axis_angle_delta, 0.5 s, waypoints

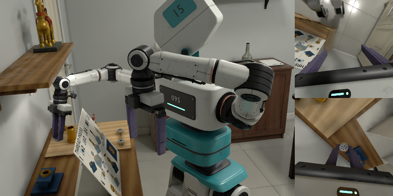R 461 -503 140, 25 6 -97, -21 98 0, 34. L 411 159 359, 0 0 -100, 0 100 0, 128. Base. Camera 892 840 810, -55 -76 -35, -80 60 -6

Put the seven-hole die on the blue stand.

right position: 9.3 10.9 -2.3; rotation: -0.01 -0.13 0.99 5.6; gripper: 0.0
left position: 0.0 0.0 0.0; rotation: -0.79 0.61 0.08 0.1
base: 0.0 0.0 0.0
